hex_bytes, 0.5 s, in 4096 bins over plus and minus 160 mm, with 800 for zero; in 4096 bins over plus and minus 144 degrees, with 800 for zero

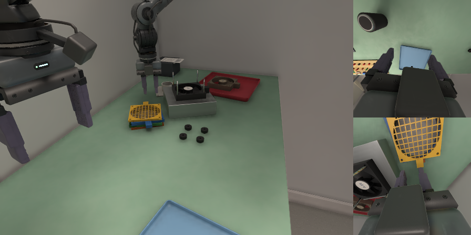R -113 357 857, 1 100 0, -99 1 -11, 35. L -186 185 280, 0 100 0, 53 0 85, 94. Base. Camera 453, -1 50 87, 100 2 0

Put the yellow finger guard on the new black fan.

81F9278B3800800800A14800800800800800800000800800800
